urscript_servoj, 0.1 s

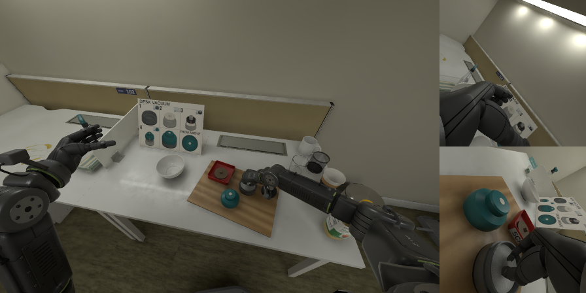R joints 37 43 -63 83 60 -34 -34, 547 -196 49, 26 -15 -96, 48 88 -1, 3, tips 13 28 104, 14 50 106, 6 37 55, -8 35 49, -18 34 45. L joints 7 19 22 144 38 -70 86, 477 253 459, 67 -73 -11, -73 -68 4, 81, tips 13 10 103, 18 -89 104, 3 -89 105, -11 -90 102, -24 -88 86. Torso joints 794. Base. Camera 135 -9 718, 72 -8 -69, -11 -99 0
servoj([0.6489, 0.7557, -1.0981, 1.4493, 1.0418, -0.5895, -0.6020]) # right
rq_move(246) # right
set_thumb([0.013, 0.028, 0.104]) # right
set_index([0.014, 0.050, 0.106]) # right
set_middle([0.006, 0.037, 0.055]) # right
set_ring([-0.008, 0.035, 0.049]) # right
set_little([-0.018, 0.034, 0.045]) # right
servoj([0.1172, 0.3249, 0.3805, 2.5105, 0.6662, -1.2191, 1.5048]) # left
rq_move(0) # left
set_thumb([0.013, 0.010, 0.103]) # left
set_index([0.018, -0.089, 0.104]) # left
set_middle([0.003, -0.089, 0.105]) # left
set_ring([-0.011, -0.090, 0.102]) # left
set_little([-0.024, -0.088, 0.086]) # left
set_torso([0.794])
set_base([0.000, 0.000, 0.0000])

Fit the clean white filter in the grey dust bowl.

servoj([0.6467, 0.7515, -1.0998, 1.4405, 1.0434, -0.5834, -0.6079]) # right
rq_move(255) # right
set_thumb([0.014, 0.032, 0.103]) # right
set_index([0.014, 0.045, 0.104]) # right
set_little([-0.018, 0.035, 0.044]) # right
servoj([0.1177, 0.3248, 0.3797, 2.5097, 0.6656, -1.2188, 1.5047]) # left
set_base([0.000, 0.000, 0.0004])
